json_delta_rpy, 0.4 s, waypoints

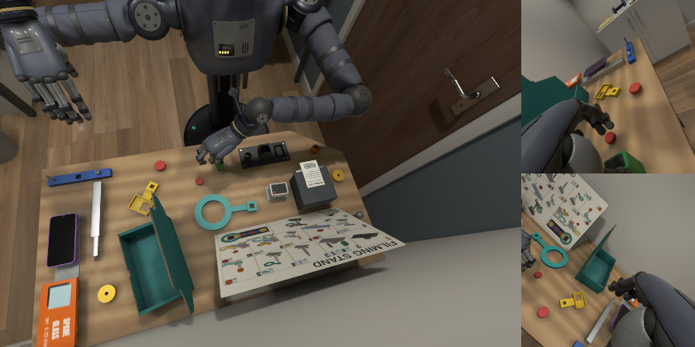R 340 -381 332, 0 0 -100, 98 17 0, 96, tips 15 -12 123, 21 106 124, 4 106 125, -13 107 122, -28 104 102. L 411 -125 78, 6 -19 -98, -28 94 -20, 52, tips 15 -13 124, 24 -80 125, 6 -81 125, -10 -40 66, -21 -39 59. Base. Camera 750 -140 784, -33 20 -92, 24 96 12

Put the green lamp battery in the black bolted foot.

{"right": {"position": {"x": -0.2, "y": 0.0, "z": 0.1}, "rotation": {"roll": 0.0, "pitch": -0.1, "yaw": 0.0}, "thumb": {"thumb_x": -0.1, "thumb_y": 0.1, "thumb_z": 0.0}, "index": {"index_x": 0.0, "index_y": -0.1, "index_z": 0.0}, "ring": {"ring_x": 0.0, "ring_y": -0.1, "ring_z": 0.0}}, "left": {"position": {"x": 6.1, "y": 7.2, "z": 7.9}, "rotation": {"roll": -0.2, "pitch": -0.1, "yaw": -0.2}, "thumb": {"thumb_x": 0.1, "thumb_y": 0.3, "thumb_z": 0.0}, "index": {"index_x": -0.1, "index_y": 0.6, "index_z": 0.0}, "middle": {"middle_x": 0.0, "middle_y": -0.2, "middle_z": 0.0}, "ring": {"ring_x": 0.0, "ring_y": -0.1, "ring_z": 0.7}, "little": {"little_x": -0.6, "little_y": 0.0, "little_z": 0.0}}, "base": {"forward": -0.3, "left": 0.0, "turn_left": 0.0}}
